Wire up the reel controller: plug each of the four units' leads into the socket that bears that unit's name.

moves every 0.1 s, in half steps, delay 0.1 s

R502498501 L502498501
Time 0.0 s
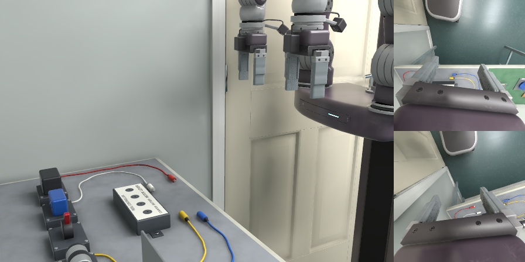C516 R538543524501600500527500404094e582451564 L557539458500600500527500404094e612448481

B504501502
B514503507
B528506514
B542508521
R489504496 B552511527
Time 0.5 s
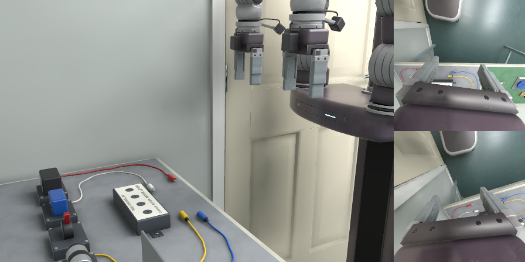C516 R532542519500600500529500404094e577451560 L554538453499600500529500404094e608448479

B560513531
B562514532
B561513531
B556512529
B548510524
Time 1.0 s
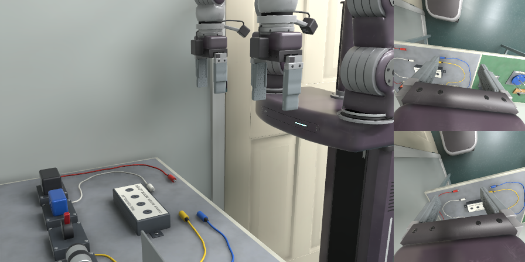C516 R506543492501600501540500408094e548451540 L534539429500600500540500408094e588448462

B537508519
B523505512
B509502505
hold
hold
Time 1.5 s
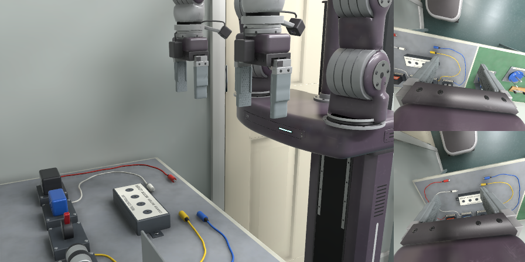C516 R496543480501600501544501410094e533451528 L527539418500600500544500410094e578448453

hold
hold
hold
hold
L503498503
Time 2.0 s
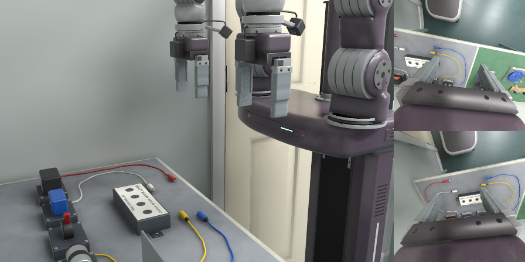C516 R496543480501600501544500410094e533451528 L527539419500600500544500410094e577448452

hold
hold
R499502502500502500460 L500500500500498500460
R491516501501510496460 L497512492501486498460
R482534502504522491464 L493524484501472496460
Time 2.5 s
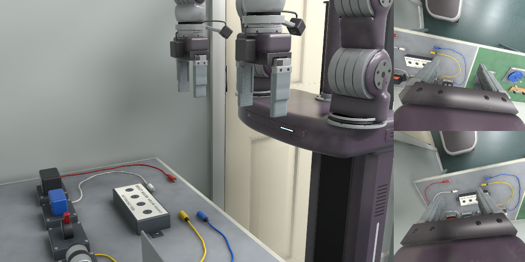C516 R496543481501600501543500410061e533451528 L528539419500600500545500411073e577448452

R472548500505538483500 L488532476504454495482
R467556498506552479500 L485536473505440493500
R464560499503562475500 L484538470507432494500
R464560499501564475500 L484536470506430496500
R464558499498564473500 L486534471506430496500
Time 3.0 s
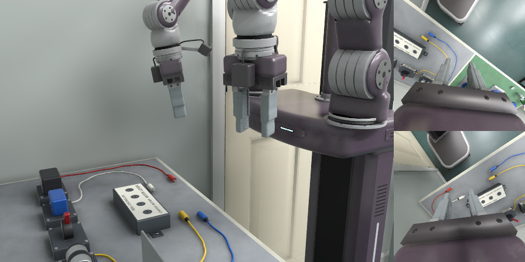C516 R488557480520598501502500400040e519457518 L524548412504600506582500442040e567452444

R463558501495562474500 L486534471508430497500
R463560501491564475500 L486538469509428499500
R463560501488564476500 L486540471509428499500
R463558501485564477500 L487540473508430501500
R463560501482562480500 L488540476508432501500
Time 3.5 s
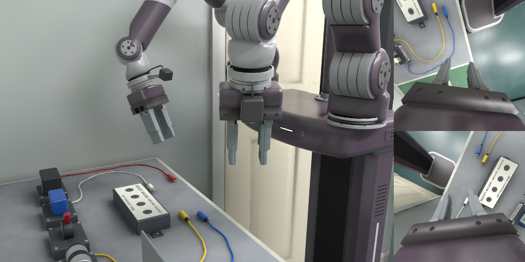C516 R478573479537590478448501415040e500469516 L519558404500599516600500503040e559458432

R465560501481562482500 L490538481506440502500
R470560501480560486500 L494536487504452501500
R476558501481554488500 L498534493501470503500
R481554503484544492500 L499528497501488503500
R489542502491526496500 L500516500
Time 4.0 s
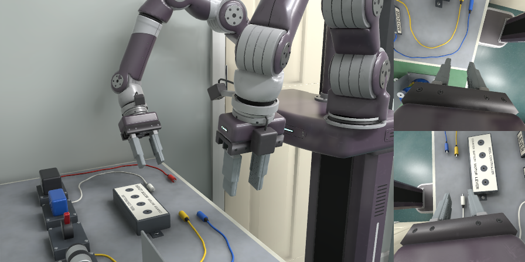C516 R470589479531579446412501452040e486482522 L517568399491598519590500544040e555463424

R496528500496510500500 L502504501500500500500
R500516500
hold
R501500503499500502500 L501498503
hold
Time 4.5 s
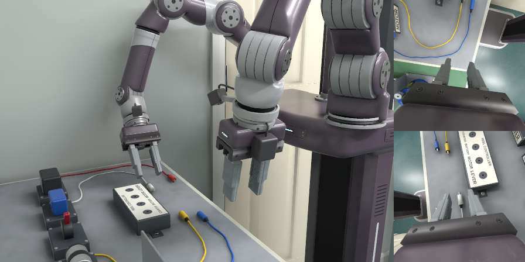C516 R469594479527577442409501459040e482488523 L517569399491598519590500544040e555464423

hold
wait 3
R502496501
L504496501
hold
hold
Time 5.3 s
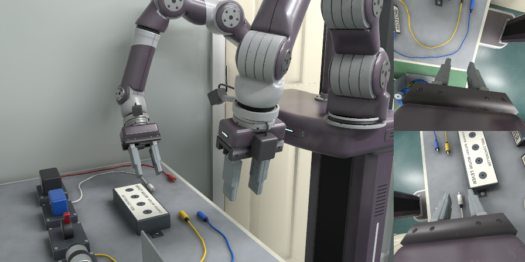C516 R469594479526577441409500459040e482487523 L517569399491598519590500544040e555464423

hold
R502514505500500500488
R501530509
R499536508500502500500
R500530504
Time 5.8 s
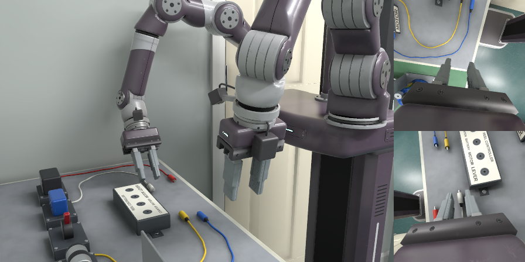C516 R469598480526577441409500459028e481490523 L517569399491598519590500544040e555464423

R501522503
R501512503
hold
R502500501
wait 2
R502498501500500500472
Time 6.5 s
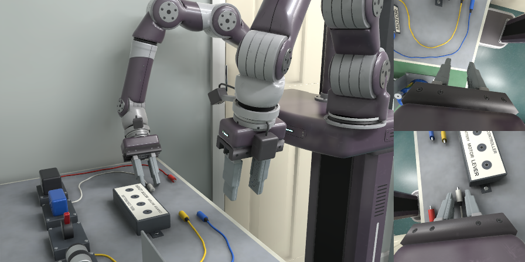C516 R469603481526577441408500460028e479494523 L517569399491598519590500544040e555464423

hold
hold
hold
R502496501
R506476496504496501500
R511454489509490506500
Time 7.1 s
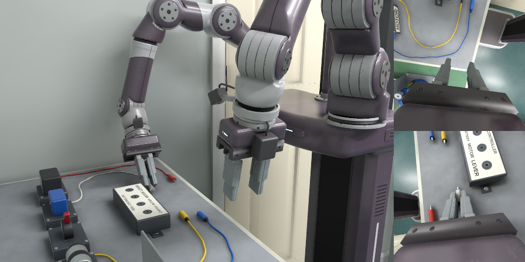C516 R469602481526577441408500460012e479494523 L517569399491598519590500544040e555464423

R520444476523476513500
R528448466537462521500
R532458457544456530500 L502500501
R532464452543454534500
R535470449539454537500
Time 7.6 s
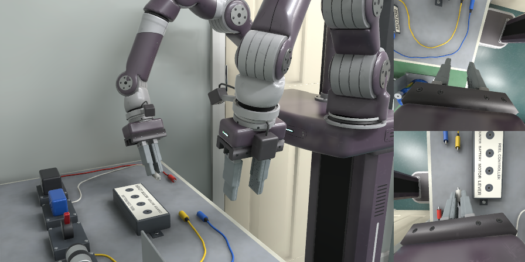C516 R474591474525591468421500439012e492480512 L517569399491598519590500544040e555464423

R535474449535454542500
R535480449532454545500
R532482446529454546500
R530484445526454549500
R527488446521454551500
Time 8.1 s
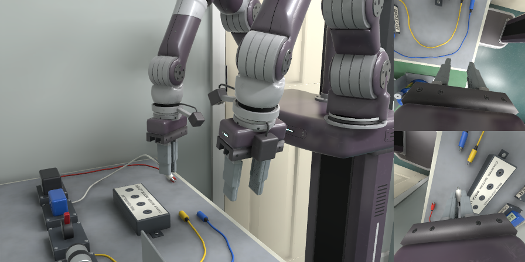C516 R482585460494600503453500412012e512474495 L517569399491598519590500544040e555464423

R523490442516454553500
R517494440511454554500
R504498439506452556500
R490502443502452555500
R466502450497456552500
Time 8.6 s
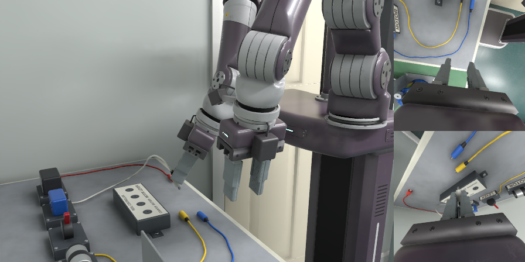C516 R487583444447584504493501400012e529480483 L517569399491598519590500544040e555464423

R445504464493462545500
R438506478494476528500
R442510488
R460516497
R481520503
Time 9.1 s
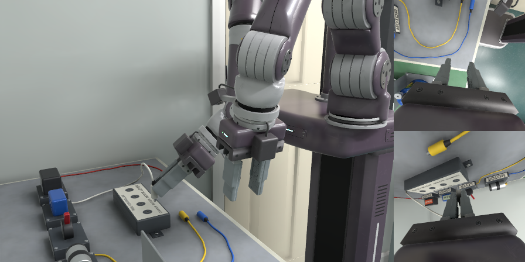C516 R476585434425564485520499402012e529489479 L517569399491598519590500544040e555464424

R493514506
R498508506
hold
R500502504
hold
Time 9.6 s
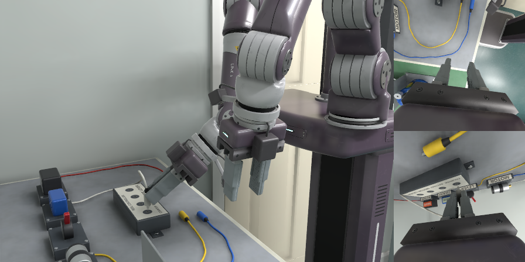C516 R473589434425564485519500402012e527492478 L517569399491598519590500544040e555464423

hold
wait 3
R499498504
hold
R500498504
hold
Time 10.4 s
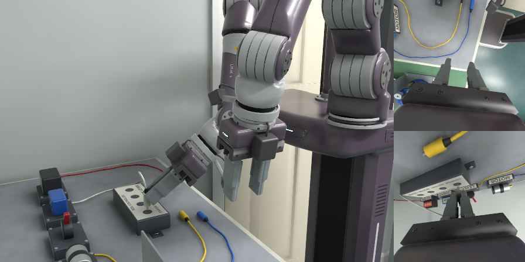C516 R473589434425564485519500402012e527492478 L517569399491598519590500544040e555464423

hold
R501500503502500501500
R500502504
R500502504
R501502503
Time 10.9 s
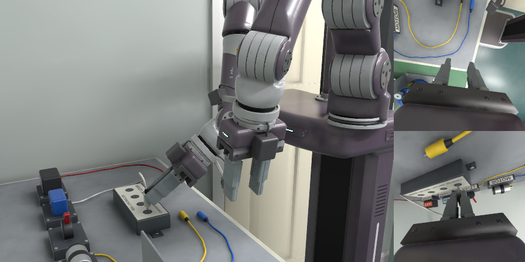C516 R473589435425564486519501402012e527493478 L517569399491598519590500544040e555464423

R501504503
R501508503
R501512503
R501518503
R501526503
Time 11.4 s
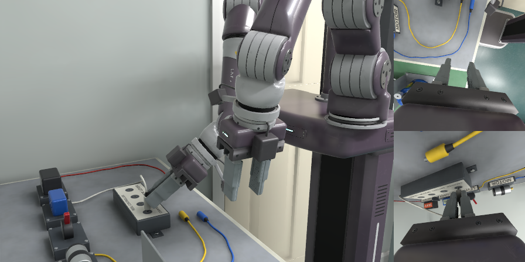C516 R473591435424564485519500402012e527494477 L517569399491598519590500544040e555464423

R500532504 L499498502
R500528504
hold
R500512504
R500502504
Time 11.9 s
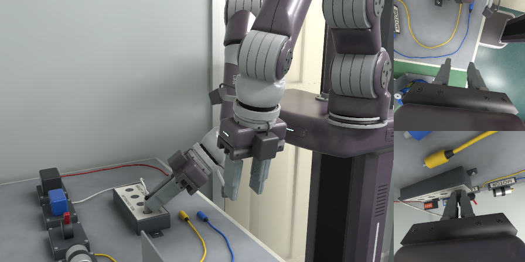C516 R473593435423562485519500402012e527497476 L517569400491598519590500544040e555464423

R500498504
R500496504
R500494504
hold
hold
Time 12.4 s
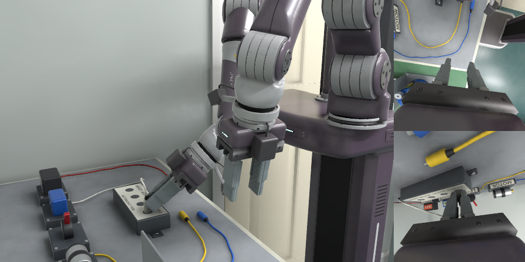C516 R473593435425565485520500402012e526495477 L517569399491598519590500544040e555464424

R501494503499500502516
hold
hold
hold
R510492508
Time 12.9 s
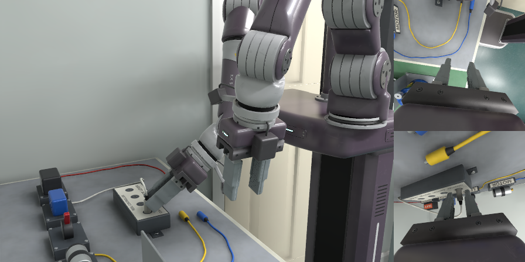C516 R473592435425564485520500402028e526495477 L517569399491598519590500544040e555464424

R524476520501504498500
R530460544503516488500
R521452573502534473500
R509454592501548460500 L495504513501500503500
R497460600499556454500 L481514531505500504500
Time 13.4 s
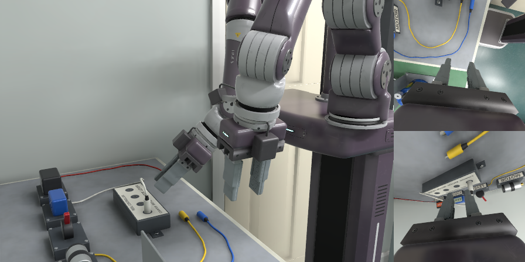C516 R478584445432573497504500400028e528486481 L517569399491598519590500544040e555464424

R490466603495556453500 L465524557512500507500
R483470603490556453500 L449532581522502511500
R480472602485556456500 L441538597528502515500
R478474601482556459500 L438538604532502517500
R475474602477556459500 L438540603532502517500
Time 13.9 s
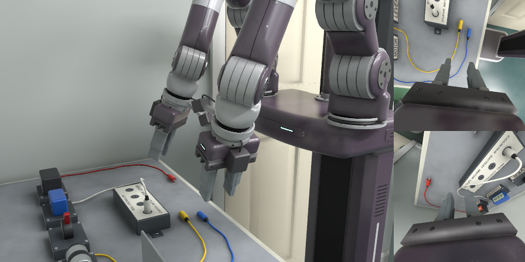C516 R474577471470594514457499410028e518470498 L506577417483592535590500543040e548468424

R473476603474556462500 L439544601532502517500
R470476604471556465500 L446548588528500515500
R468476603467556468500 L458552569525500514500
R471480596467550474500 L474548546517500511500
R475482585473540481500 L489536523
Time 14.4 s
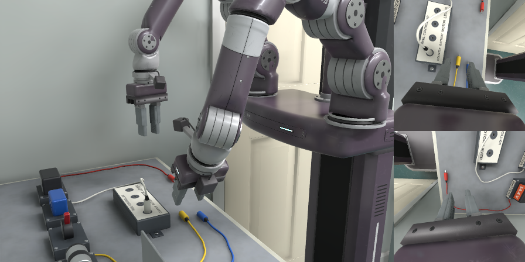C516 R467571497504600494419500442028e507462520 L492590439475578557591500542040e534482423

R480486567483526489500 L496520509
R485490550493514495500 L499510502
R493496529
R497498512
R501498503
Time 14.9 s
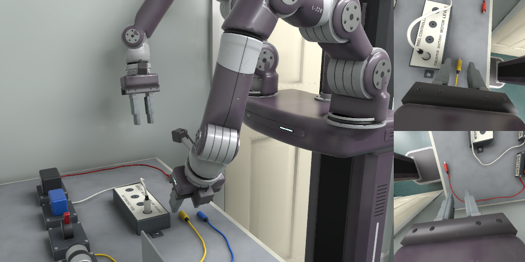C516 R463569510509598481410500456028e504461533 L491594441473577558591500542040e531488422

hold
hold
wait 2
R503500499
hold
hold
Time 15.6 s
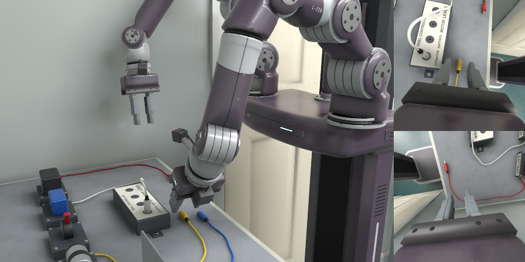C516 R463569510509598482410500456028e504461532 L491594441473577558591500542040e531488422

hold
L502512505500502500488
L501526509
L499530508
L499524502500500500500
L502516501
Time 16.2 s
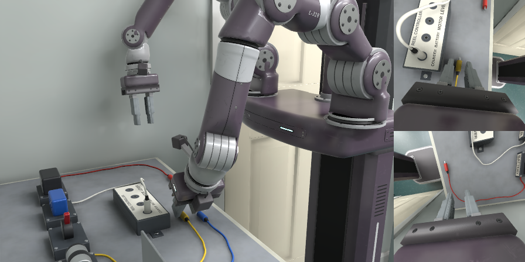C516 R463569510509598482410500456028e504461532 L491598442474577559591500541028e529491422

L502510501
hold
hold
hold
R502498501 L502498501500500500472
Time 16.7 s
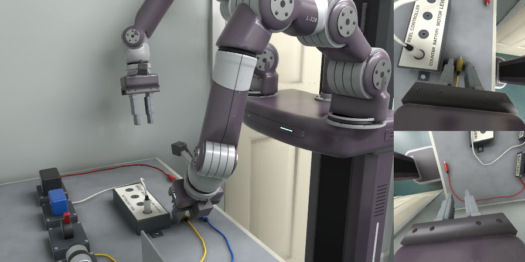C516 R463569510509598482410500456028e504461532 L490601442474577559591500541028e528494421

hold
hold
hold
L501486503498502499500
L499464508494504498500
